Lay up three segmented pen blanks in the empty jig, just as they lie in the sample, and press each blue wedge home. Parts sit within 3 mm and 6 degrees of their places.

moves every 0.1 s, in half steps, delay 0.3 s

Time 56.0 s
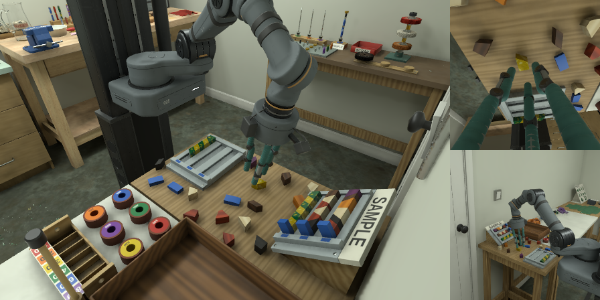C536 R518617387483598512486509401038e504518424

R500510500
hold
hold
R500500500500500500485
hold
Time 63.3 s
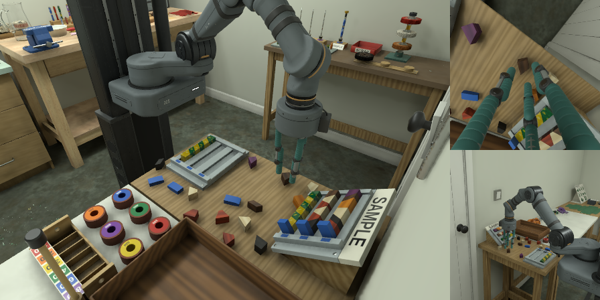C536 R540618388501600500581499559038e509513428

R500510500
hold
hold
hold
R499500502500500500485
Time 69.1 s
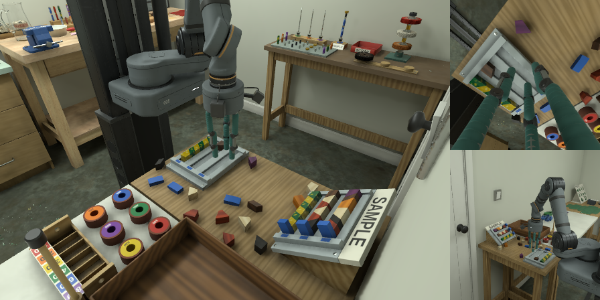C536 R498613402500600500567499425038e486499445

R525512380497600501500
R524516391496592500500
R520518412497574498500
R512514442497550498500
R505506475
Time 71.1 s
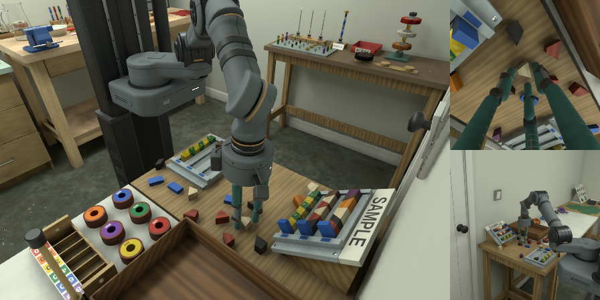C536 R508624356499600500441499419038e494523407

hold
hold
hold
R500500500500500500495
hold
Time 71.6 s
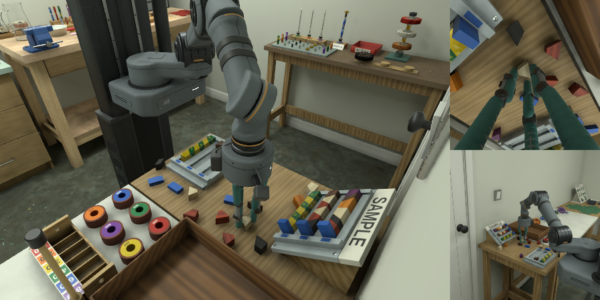C536 R508624356499600500442499419027e494523407

R500492500
R500478500
R499466502500502500500
R497458501
R493460515500488500500
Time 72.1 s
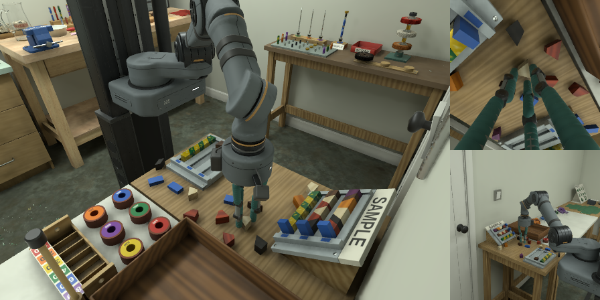C536 R508623356499600500441499419026e493523407

R488472539500462500500
R481482570500436500500
R475486597502414501500
R469490610502402501500
R465492612502398501500
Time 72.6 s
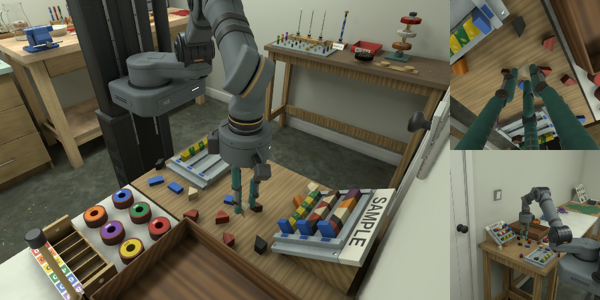C536 R507614359500600499452499412026e492516412

R465496612501398503500
R467498613501398503500e481468582
R467502613503398502500e479472581
R468506611503398502500
R471510599501406503500
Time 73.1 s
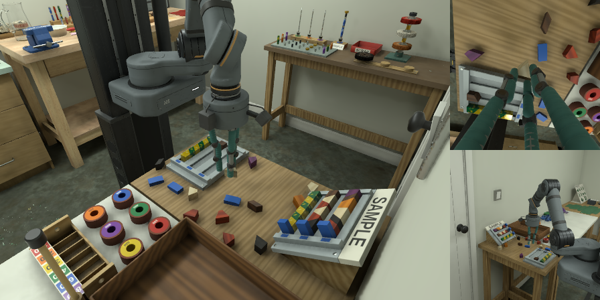C536 R499611388501600497539497408026e486501436

R476512579501426503500
R485510552503452502500
R494504522503478502500
hold
hold
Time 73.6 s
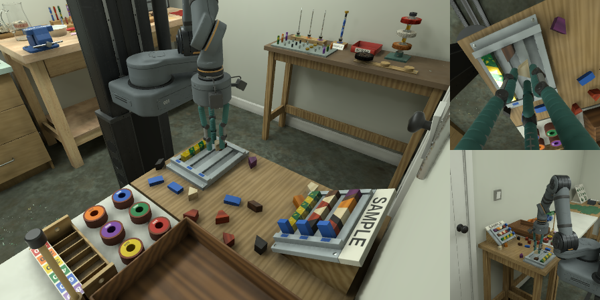C536 R490612416502600498596498471026e480494456

R503518499
R503534499501498498500
R501534498
R500524500
R502514504
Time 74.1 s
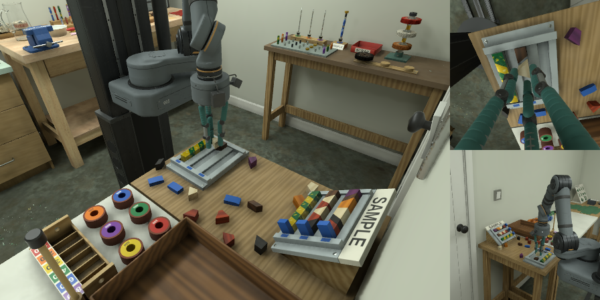C536 R490614419501600500598499481026e481495456

R505510503
R504502500
hold
hold
R501500498500500500512
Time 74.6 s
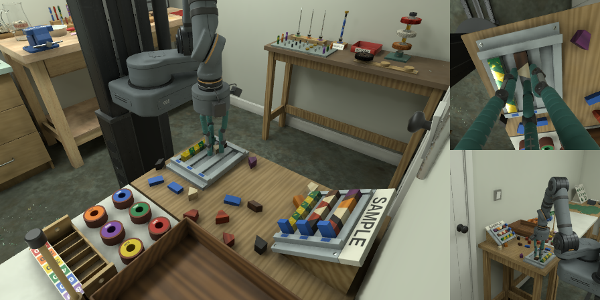C536 R490620419501600500598499482026e482497451

hold
hold
hold
hold
hold
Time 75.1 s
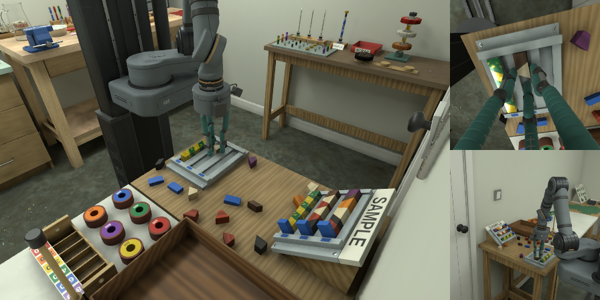C536 R490620419501600500598499482033e482497451

R500494500
R499486502
R499478502
R500472500
R502474489500490500500
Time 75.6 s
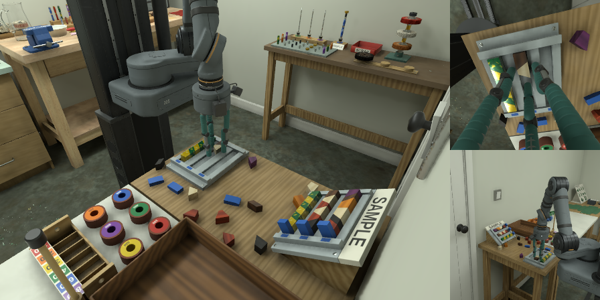C536 R490619419501600500598499482038e482497451

R504484474500472500500
R504490454500448500500
R507494434500426500500
R509496424500412500500
R510498422501408498500
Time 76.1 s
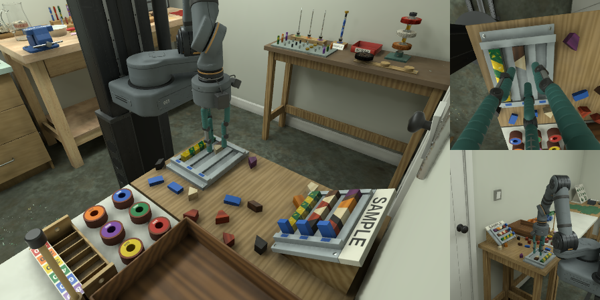C536 R491613416501600500600499497038e481495454

R510500422499408497500
R511502420498406499500
R511502420498408499500e508526440
R510504422498408499500e507528441
R510506422498408499500
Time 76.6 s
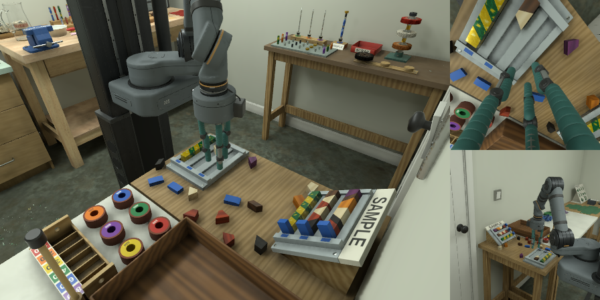C536 R493613397501600502575498566038e483499438

R511508420498408499500
R509510419498406499500
R510512422498408499500
R509512431498418499500
R507514446499436497500
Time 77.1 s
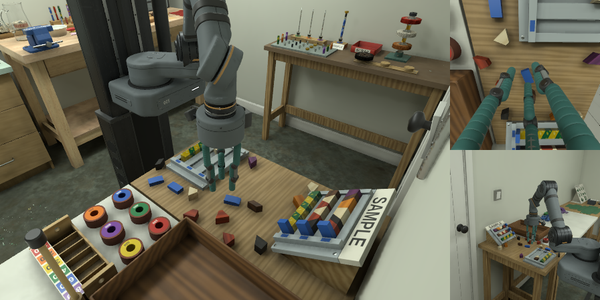C536 R496614373500600503488497599038e486506420

R503510467498460496500
R501504487497484498500
hold
hold
hold
